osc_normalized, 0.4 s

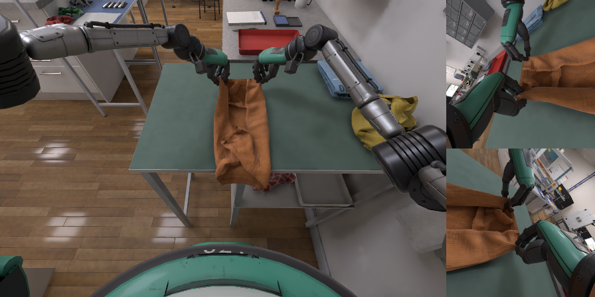R 659 -138 959, 20 5 -98, 57 81 15, 0, tips 16 44 122, 21 58 125, 5 60 124, -12 54 122, -28 56 109. L 650 13 959, 18 -5 -98, -49 86 -14, 0, tips 17 -42 122, 22 -58 126, 4 -56 124, -12 -51 122, -28 -53 109. Base. Head 0 52. Camera 103 0 1349, 56 0 -83, 0 -100 0

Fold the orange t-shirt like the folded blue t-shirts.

[-0.153, 0.004, 0.185, -0.006, -0.191, -0.004, 1.00, 0.000, 0.000, 0.000, 0.000, 0.000, 0.000, 0.000, 0.000, 0.000, 0.000, 0.000, 0.000, 0.000, 0.000, 0.000, -0.152, 0.006, 0.181, -0.001, -0.202, 0.005, 1.00, 0.000, 0.000, 0.000, 0.000, 0.000, 0.000, 0.000, 0.000, 0.000, 0.000, 0.000, 0.000, 0.000, 0.000, 0.000, 0.000, 0.000, 0.000, 0.000, 0.000]
